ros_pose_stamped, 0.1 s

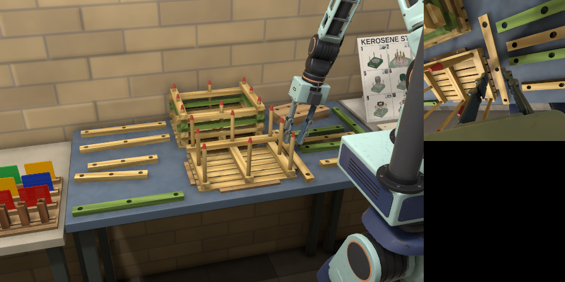R 403 135 71, 0 22 -98, 0 -98 -22, 38. Base. Camera -641 627 726, 84 -19 -51, -22 -97 -1
pose: {position: {x: 0.4032, y: 0.1354, z: 0.0708}, orientation: {x: -0.994, y: -0.002, z: 0.000, w: 0.110}}
gripper: {position: 0.0376}
base: {forward: 0.0000, left: 0.0000, turn_left: 0.000}

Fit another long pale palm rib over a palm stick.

pose: {position: {x: 0.4032, y: 0.1359, z: 0.0613}, orientation: {x: -0.994, y: -0.002, z: 0.000, w: 0.110}}
